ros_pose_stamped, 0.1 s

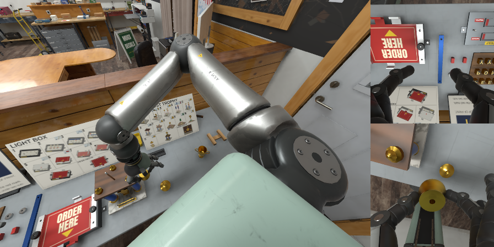R 373 -31 237, -1 1 -100, 11 -99 -1, 37, tips 0 -28 145, 23 83 143, 0 27 146, -23 78 145. L 513 500 262, 0 0 -100, 33 94 0, 55, tips 0 37 145, 23 -102 129, 0 -36 147, -23 -103 129. Base. Camera 116 -47 785, 51 -42 -75, -63 -77 0
right_pose: {position: {x: 0.3725, y: -0.0305, z: 0.2373}, orientation: {x: -0.998, y: -0.055, z: 0.006, w: 0.004}}
right_gripper: {position: 0.0370}
right_thumb: {thumb_x: 0.0000, thumb_y: -0.0280, thumb_z: 0.1447}
right_index: {index_x: 0.0230, index_y: 0.0830, index_z: 0.1431}
right_middle: {middle_x: 0.0000, middle_y: 0.0267, middle_z: 0.1462}
right_ring: {ring_x: -0.0230, ring_y: 0.0781, ring_z: 0.1447}
left_pose: {position: {x: 0.5133, y: 0.4998, z: 0.2618}, orientation: {x: -0.169, y: -0.986, z: 0.001, w: 0.002}}
left_gripper: {position: 0.0554}
left_thumb: {thumb_x: 0.0000, thumb_y: 0.0373, thumb_z: 0.1445}
left_index: {index_x: 0.0230, index_y: -0.1021, index_z: 0.1293}
left_middle: {middle_x: 0.0000, middle_y: -0.0358, middle_z: 0.1467}
left_ring: {ring_x: -0.0230, ring_y: -0.1030, ring_z: 0.1286}
base: {forward: 0.0000, left: 0.0000, turn_left: 0.000}

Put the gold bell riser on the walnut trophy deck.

right_pose: {position: {x: 0.4055, y: 0.0158, z: 0.2687}, orientation: {x: -0.985, y: -0.172, z: 0.004, w: 0.006}}
right_gripper: {position: 0.0225}
right_thumb: {thumb_x: 0.0000, thumb_y: -0.0152, thumb_z: 0.1414}
right_index: {index_x: 0.0230, index_y: 0.0808, index_z: 0.1437}
right_middle: {middle_x: 0.0000, middle_y: 0.0074, middle_z: 0.1405}
right_ring: {ring_x: -0.0230, ring_y: 0.0784, ring_z: 0.1446}
left_pose: {position: {x: 0.5135, y: 0.4999, z: 0.2617}, orientation: {x: -0.169, y: -0.986, z: 0.002, w: 0.002}}
left_gripper: {position: 0.0557}
left_thumb: {thumb_x: 0.0000, thumb_y: 0.0377, thumb_z: 0.1445}
left_index: {index_x: 0.0230, index_y: -0.1014, index_z: 0.1298}
left_middle: {middle_x: 0.0000, middle_y: -0.0363, middle_z: 0.1467}
left_ring: {ring_x: -0.0230, ring_y: -0.1024, ring_z: 0.1289}
